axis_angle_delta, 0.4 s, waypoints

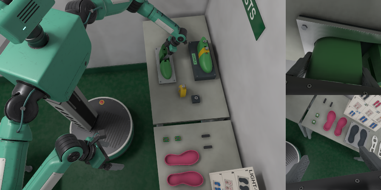R 442 -274 1326, 49 19 -85, 79 -50 34, 110. L 393 548 850, -46 -24 -85, 44 -90 1, 90. Base. Camera 635 -333 2203, -18 35 -92, 93 35 -5

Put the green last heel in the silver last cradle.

right position: 0.0 0.0 0.0; rotation: 0.83 -0.56 -0.02 0.1
left position: 0.0 0.1 0.8; rotation: -0.61 0.25 0.75 0.1; gripper: 8.0
base: 0.0 0.0 0.0
